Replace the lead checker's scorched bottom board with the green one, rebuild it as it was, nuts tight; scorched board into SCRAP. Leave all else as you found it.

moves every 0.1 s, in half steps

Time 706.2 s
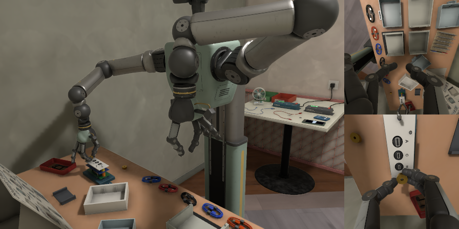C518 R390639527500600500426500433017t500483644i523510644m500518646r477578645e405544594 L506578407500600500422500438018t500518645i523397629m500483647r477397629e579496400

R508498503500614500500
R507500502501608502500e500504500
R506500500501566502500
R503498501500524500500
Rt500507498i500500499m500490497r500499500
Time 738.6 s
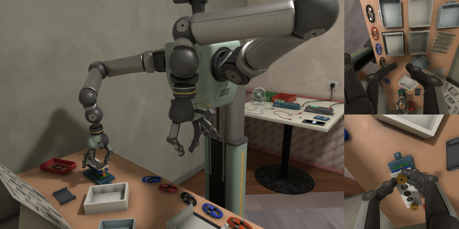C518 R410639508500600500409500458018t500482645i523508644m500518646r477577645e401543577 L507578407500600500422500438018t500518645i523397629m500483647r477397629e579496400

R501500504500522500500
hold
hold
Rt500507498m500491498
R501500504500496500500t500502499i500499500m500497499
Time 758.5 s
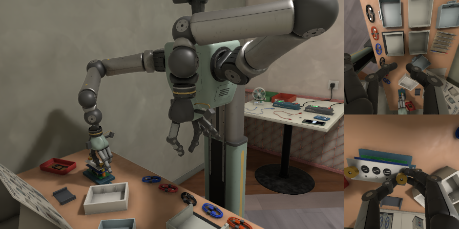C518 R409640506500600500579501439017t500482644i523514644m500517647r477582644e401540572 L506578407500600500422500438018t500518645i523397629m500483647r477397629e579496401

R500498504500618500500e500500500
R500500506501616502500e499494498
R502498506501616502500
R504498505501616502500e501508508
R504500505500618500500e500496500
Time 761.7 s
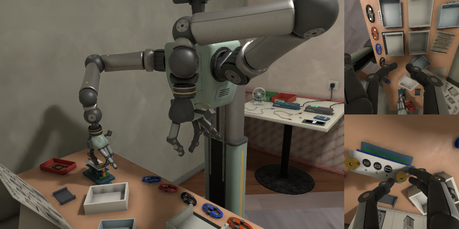C518 R410638505500600500596500472031t500475645i523523647m500524647r477601630e400533569 L506578407500600500422500438018t500518645i523397629m500483647r477397629e579496401

R507498502499384498500
R508500503497384499500e502480489
R508500503498384501500
R508498503500384500500
R507498506499382498500
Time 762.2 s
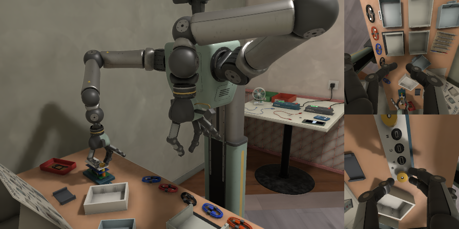C518 R411638505499600500569500573032t500474645i523523647m500524647r477602629e401527567 L507578407500600500422500438018t500518645i523397629m500483647r477397629e579496401

R505498509499382498500e500500504
R503498507500382500500
R501502508500382500500e500504500
R501504508499384498500e500506504
R501504508499386498500e500504504
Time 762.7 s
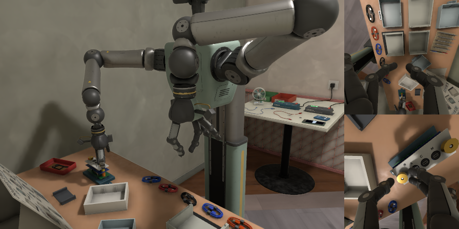C518 R412639507500600500467500594032t500474645i523523647m500524647r477602629e401527568 L507579407500600500422500438018t500518645i523397629m500483647r477397629e579496401

R498504507497390499500e499508509
R500504504500432500500
R501502502500476500500
hold
Ri500497500
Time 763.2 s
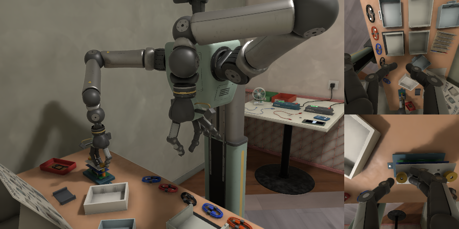C518 R412639508500600500424500565032t500474645i523526646m500524647r477602629e400528569 L507578407500600500422500438018t500518645i523397629m500483647r477397629e579495401

Rt500502500i500498500m500498500
R501502497t500506500i500495500m500495500
R501502497497504499500t500509500i500491500m500492500
R501502497497508499500t500511500i500500501m500490500
R501502497499510498500t500501499i500499499m500500499
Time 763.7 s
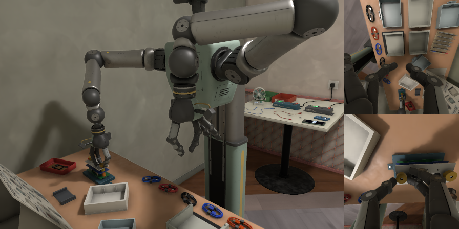C518 R412639508500600500426500567019t500481645i523525647m500518647r477602629e400528570 L507578407500600500422500438018t500518645i523397629m500483647r477397629e579495400

R503504497499512498500t500502498i500496499m500499499r500497503
R503504497500520500500t500506496i500492498m500494497r500494505
R503502497500544500500m500492497
R505502496500572500500t500508497i500491498m500490497r500494505
R504500494500596500500r500494505
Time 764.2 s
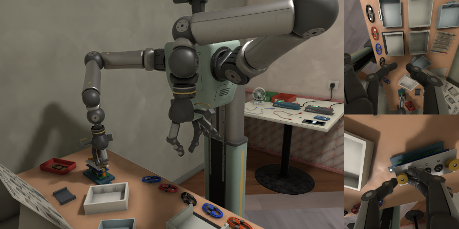C518 R412640507499600500452500588018t500483643i523519645m500519646r477597634e400530569 L506578407500600500422500438018t500518645i523397629m500483647r477397629e579495400

R503500492500608500500i500495499r500493505
R501500491498614501500t500506498m500489497r500493505
R499498492498614501500
R497500493500612500500m500488497r500496503e500516496
R496500495500614500500i500498500e500512496
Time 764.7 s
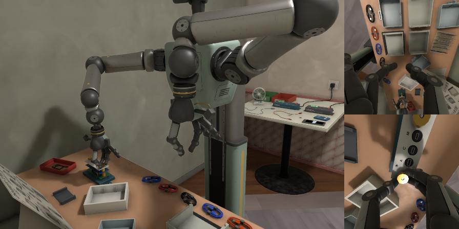C518 R411640506500600500552500586017t500484643i523515644m500520646r477589640e400536570 L506578407500600500422500438018t500518645i523397629m500483647r477397629e579495400

R496500495501614502500r500499500
R494498496501616502500t500506498m500488496r500501499
R495498498501614502500m500487496
R494500500499612503500i500498499m500489496e501512502
R494500502499610503500
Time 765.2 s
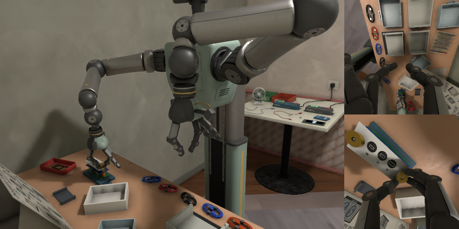C518 R410640505500600501600500506015t500485643i523514645m500517646r477584643e401540571 L506578407500600500422500438018t500518645i523397629m500483647r477397629e579496401

R495498504501606502500m500490497
R499498503500568500500
R501498502500526500500t500507498
hold
hold
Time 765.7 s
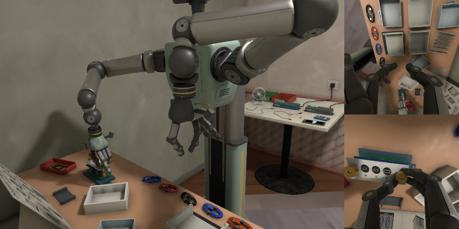C518 R409640505500600501585501447015t500484644i523514644m500516646r477584643e401542572 L506578407500600500422500438018t500518645i523397629m500483647r477397629e579496401

R503498501500498500500t500505499m500494498r500503498
R503498501500496500500t500502499i500499500m500498499r500501499
R503498501500494500500t500500499i500501500m500501500r500501500
R503498501500492500500
R503498501500488500500t500499500i500501500m500501500r500502499
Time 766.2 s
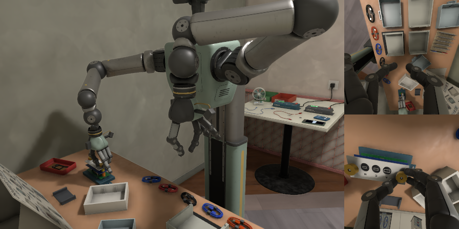C518 R409640505499600501587501451017t500482644i523515644m500517646r477584643e401541572 L506578407500600500422500438018t500518645i523397629m500483647r477397629e579496401

R503496501500482500500t500499500i500501500m500501500
R504494500499458498500t500496500i500504500m500504500r500504498
R504492500499434498500t500495500i500506500m500505500
R505494502500414500500i500504500m500504500e499482496
R507496502498400501500i500503501r500507495
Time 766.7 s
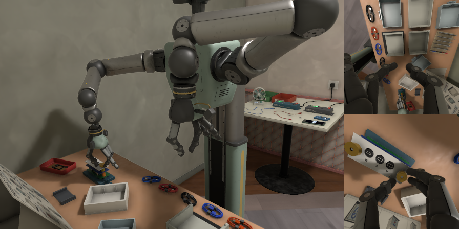C518 R410639505500600500599500488025t500479644i523519645m500521646r477586642e401539571 L506578407500600500422500438018t500518645i523397629m500483647r477397629e579496401

R507498502500394500500t500498501i500502502m500501500r500512491
R508500503499394498500t500498501i500502502r500510493
R506498504499392498500i500502501r500508494e499482492
R505498507500394500500r500510491
R505498507500394500500r500508493
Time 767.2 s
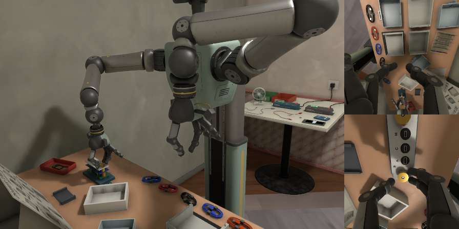C518 R411638505500600500564500577029t500476645i523522646m500523646r477595636e400535570 L506578407500600500422500438018t500518645i523397629m500483647r477397629e579495400

R505498507499394498500
R502500506499394498500e497484497
R501504508497392499500r500503498
R501506508499394498500
R499504509500402500500r500504496
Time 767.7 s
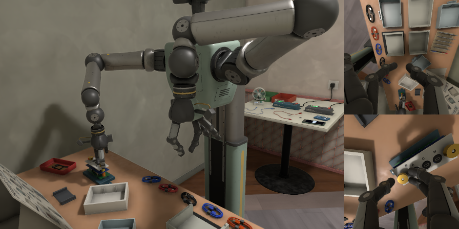C518 R412639507500600499470501595030t500476645i523523647m500523646r477599632e400532570 L507578407500600500422500438018t500518645i523397629m500483647r477397629e579496401

R500502504500438500500r500503497
hold
hold
hold
Rt500504500i500497500m500497500
Rt500507500i500493500m500493500
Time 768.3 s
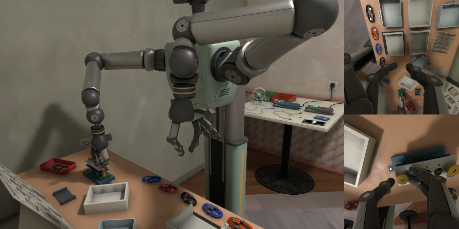C518 R412640507500600500437500578029t500476645i523524647m500523646r477603629e400531570 L506578407500600500422500438018t500518645i523397629m500483647r477397629e579496401

R500502500t500510500i500490500m500490500
R502502499498502501500t500505500i500488500m500493500
R502504499497504499500t500501499i500497499m500499499
R501504497499504498500t500511495i500491496m500491496r500497503e501498491
R503506497499506498500t500521490i500483493m500483493r500494505
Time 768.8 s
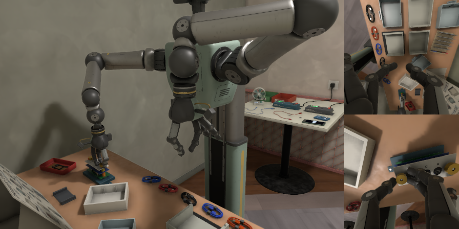C518 R411640508500600500439500580020t500481645i523521647m500518647r477602629e400530570 L507578407500600500422500438018t500518645i523397629m500483647r477397629e579496401

R503504497499506498500t500528486i500477491m500478491r500494505
R502504499499508498500t500526487r500494505
R501504497499512498500m500478490r500494505
R501504497499536498500r500493505
R500504496500564500500m500477490r500493505
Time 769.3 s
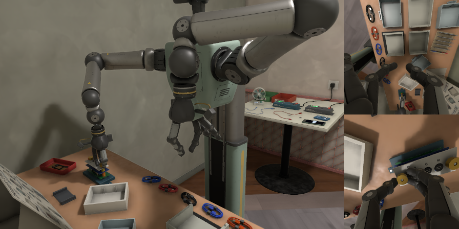C518 R412640507500600500448500585017t500484644i523520646m500518646r477594636e400531570 L507578407500600500422500438018t500518645i523397629m500483647r477397629e579496401

R499502496500586500500
R499502498498596501500i500499500m500471488r500495503
R497502499498602501500e500516506
R497502499498604501500
R497502499500604500500i500499500r500497502
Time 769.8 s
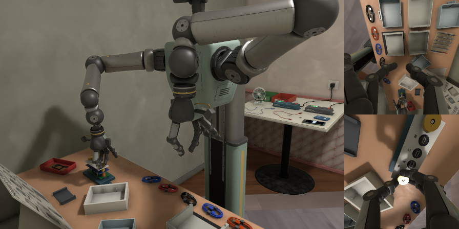C518 R411640506500600500538500593017t500486643i523505641m500520646r477586642e400535570 L507578407500600500422500438018t500518645i523397629m500483647r477397629e579495400

R498502501500598500500
R500502500498562501500e500506500
R503502501498522501500
Rr500501499
hold
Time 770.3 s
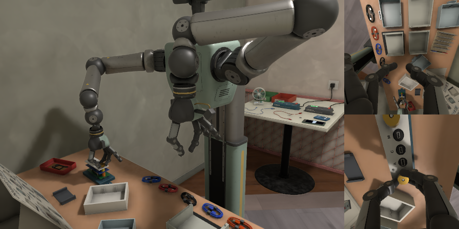C518 R410640505500600500575500566017t500486643i523505641m500520646r477584643e400537571 L506578407500600500422500438018t500518645i523397629m500483647r477397629e579496401

Rt500517492i500500501m500477492r500501499
Rt500506498i500500501m500492498r500500501
Rt500499500i500501500m500500501
Rm500501500
Ri500502500
Rt500500499m500501500
Rt500498499i500505500m500503500
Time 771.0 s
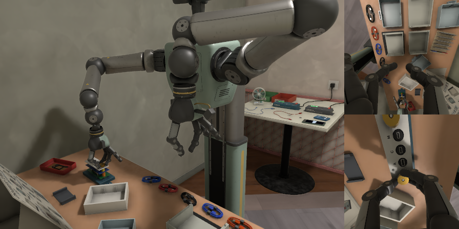C518 R410640506500600500575500566021t500484644i523505641m500522646r477584643e400537571 L506578407500600500422500438018t500518645i523397629m500483647r477397629e579496401

Rt500492500i500514502m500507500r500506496
Rt500485501i500524505m500512501r500508495
Ri500529505m500515501r500514490
R503502503t500490501i500520503m500515501r500512491
Ri500506501m500513501
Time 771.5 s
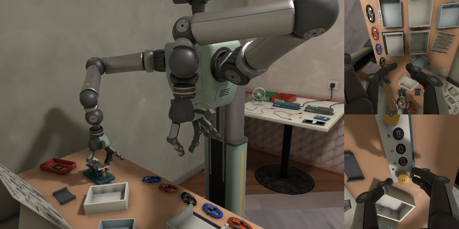C518 R411640505500600500575500566046t500470644i523533646m500534647r477596635e400537571 L507578407500600500422500438018t500518645i523397629m500483647r477397629e579496401

R501498504i500498500m500503500
R501476502m500495500r500504497
R501454502m500492500
R505434507m500493500e499462509 Le496496500
R511422513m500495500r500503497e502444512
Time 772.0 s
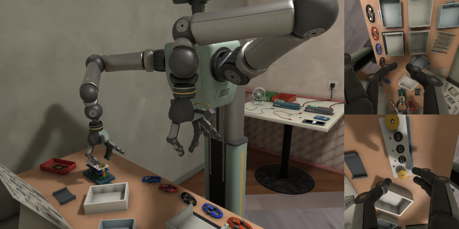C518 R411634506500600499575501566048t500468645i523531646m500534647r477600631e400532573 L506578407500600500422500438018t500518645i523397629m500483647r477397629e579496401

R521422522e505438513
R528426528e507434523
R526436529e510436520
R523452526r500503497e510448515
R514472514
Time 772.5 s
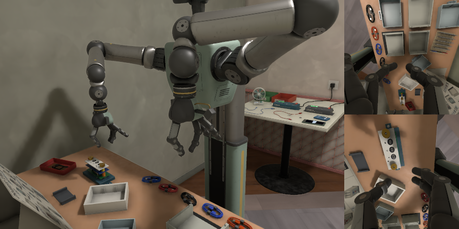C518 R417615512499600499575501566045t500468645i523531646m500531647r477601631e403515579 L507578407500600500422500438018t500518645i523397629m500483647r477397629e579495401

hold
R501498502
hold
hold
hold
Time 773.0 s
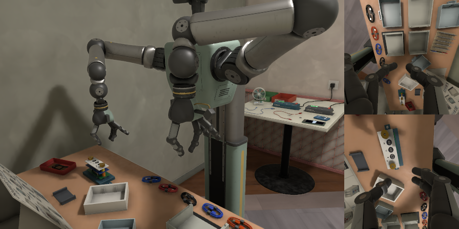C518 R417613513500600500575500566045t500468645i523531646m500531647r477600631e403514579 L506578407500600500422500438018t500518645i523397629m500483647r477397629e579495401

hold
hold
hold
hold
hold
